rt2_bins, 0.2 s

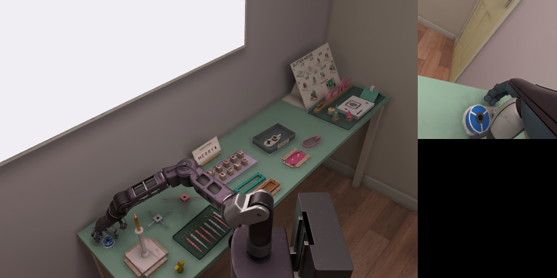R 607 -280 31, 0 0 -100, 98 20 0, 58, tips 13 4 105, 20 74 106, 6 74 105, -8 34 56, -18 33 50. Base. Camera 131 559 1173, 5 -79 -62, -100 -3 -5

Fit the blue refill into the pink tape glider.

0 128 128 122 128 128 128 87 128 127 128 128 129 128 128 128 128 128 128 128 128 128 128 128 128 128
